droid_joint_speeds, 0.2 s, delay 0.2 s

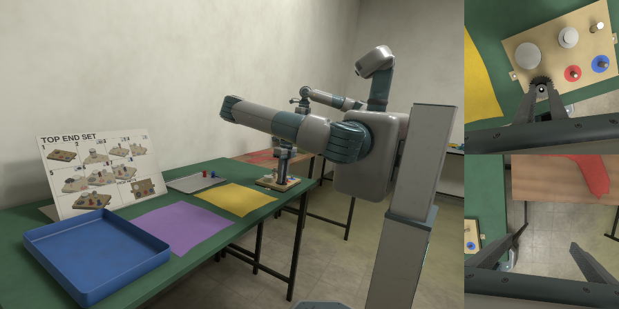R joints 114 64 -99 86 -81 103 -158, 589 -520 232, 0 0 -100, 0 -100 0, 128. L joints 99 5 -102 114 -87 76 -78, 432 -78 48, 0 0 -100, -11 -99 0, 24. Torso joints 635. Base. Camera -190 1039 448, 63 -74 -23, -74 -66 8

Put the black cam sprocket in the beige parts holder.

[0.00, 0.00, 0.00, 0.00, 0.00, 0.00, 0.00, 0.00, -0.01, -0.02, -0.01, -0.02, 0.00, 0.00, 0.00, 0.68, 0.000, 0.000, 0.000, 0.00]
